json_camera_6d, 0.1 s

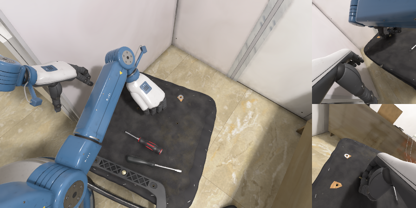R -10 5 857, 3 43 90, 76 57 -30, 0, tips 24 55 154, 27 75 156, 9 62 104, -14 57 93, -30 55 83. L -335 -39 770, -3 48 88, -61 68 -40, 136, tips 21 16 175, 30 -149 177, 6 -149 178, -18 -150 173, -40 -147 146. Camera 1306, 3 -48 -88
{"right": {"position": [-0.010, 0.005, 0.857], "rotation": [0.647, -0.698, 0.305, 0.761, 0.575, -0.300], "gripper": 0.000, "thumb": [0.024, 0.055, 0.154], "index": [0.027, 0.075, 0.156], "middle": [0.009, 0.062, 0.104], "ring": [-0.014, 0.057, 0.093], "little": [-0.030, 0.055, 0.083]}, "left": {"position": [-0.335, -0.039, 0.770], "rotation": [0.788, 0.550, -0.276, -0.615, 0.682, -0.396], "gripper": 0.136, "thumb": [0.021, 0.016, 0.175], "index": [0.030, -0.149, 0.177], "middle": [0.006, -0.149, 0.178], "ring": [-0.018, -0.150, 0.173], "little": [-0.040, -0.147, 0.146]}}

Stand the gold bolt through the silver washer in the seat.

{"right": {"position": [-0.009, -0.001, 0.848], "rotation": [0.646, -0.700, 0.306, 0.763, 0.573, -0.299], "gripper": 0.000, "thumb": [0.025, 0.059, 0.153], "index": [0.028, 0.070, 0.155], "middle": [0.009, 0.062, 0.099], "ring": [-0.014, 0.057, 0.088], "little": [-0.029, 0.056, 0.079]}, "left": {"position": [-0.335, -0.039, 0.770], "rotation": [0.788, 0.550, -0.276, -0.615, 0.683, -0.395], "gripper": 0.136, "thumb": [0.021, 0.016, 0.175], "index": [0.030, -0.149, 0.177], "middle": [0.006, -0.149, 0.178], "ring": [-0.018, -0.150, 0.173], "little": [-0.040, -0.147, 0.146]}}
